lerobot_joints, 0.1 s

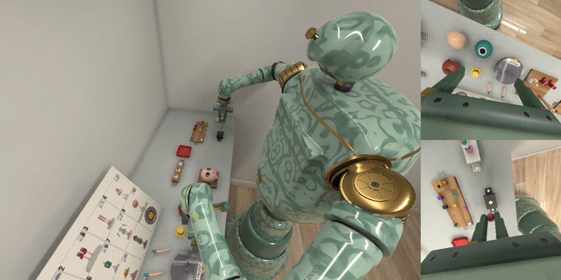R joints -35 69 17 119 94 -95 -32, 265 -456 984, 0 1 -100, -99 14 0, 17. L joints 64 44 -83 115 100 -106 104, 371 178 1006, -1 0 -100, 0 100 0, 110. Torso joints 474. Base. Camera 359 430 1675, -3 -72 -70, -100 -1 5
{"right_j1.pos": -35.2, "right_j2.pos": 69.2, "right_j3.pos": 17.2, "right_j4.pos": 119.1, "right_j5.pos": 93.6, "right_j6.pos": -95.2, "right_j7.pos": -31.6, "right_grip.pos": 15, "left_j1.pos": 63.8, "left_j2.pos": 44.1, "left_j3.pos": -82.8, "left_j4.pos": 114.9, "left_j5.pos": 100.0, "left_j6.pos": -105.6, "left_j7.pos": 103.5, "left_grip.pos": 100, "t1.pos": 473.9, "forward.pos": 0.0, "left.pos": 0.0, "turn_left.pos": 0.0}

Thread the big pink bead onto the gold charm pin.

{"right_j1.pos": -35.3, "right_j2.pos": 69.0, "right_j3.pos": 17.1, "right_j4.pos": 119.1, "right_j5.pos": 93.3, "right_j6.pos": -95.1, "right_j7.pos": -31.7, "right_grip.pos": 0, "left_j1.pos": 63.8, "left_j2.pos": 44.1, "left_j3.pos": -82.8, "left_j4.pos": 114.9, "left_j5.pos": 100.0, "left_j6.pos": -105.6, "left_j7.pos": 103.6, "left_grip.pos": 100, "t1.pos": 473.9, "forward.pos": 0.0, "left.pos": 0.0, "turn_left.pos": 0.0}
